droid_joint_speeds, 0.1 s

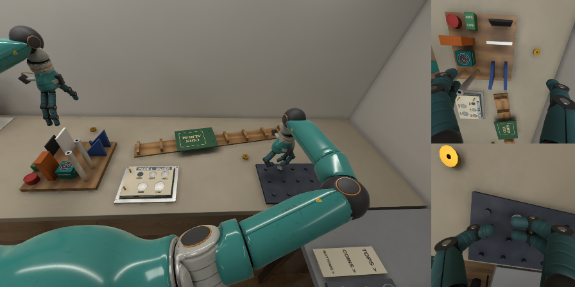R joints 81 105 -54 85 -77 87 -101, 477 -547 50, 0 -1 -100, 27 -96 1, 24, tips 0 -21 129, 12 20 131, -12 20 130. L joints 141 64 -92 63 -68 103 30, 608 261 219, 0 0 -100, 100 0 0, 126, tips 0 83 140, 12 -82 142, -12 -82 142. Torso joints 351. Base. Camera -32 -229 651, 72 -9 -68, -6 -100 6

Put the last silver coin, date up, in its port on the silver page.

[-0.07, -0.04, -0.02, -0.24, -0.01, -0.09, -0.30, 0.81, 0.000, 0.000, 0.000, 0.000, 0.000, 0.000, 0.000, 0.000, 0.000, 0.00, 0.01, 0.00, 0.01, 0.00, 0.00, 0.01, 0.00, 0.000, 0.000, 0.000, 0.000, 0.000, 0.000, 0.000, 0.000, 0.000, 0.000, 0.000, 0.000, 0.00]
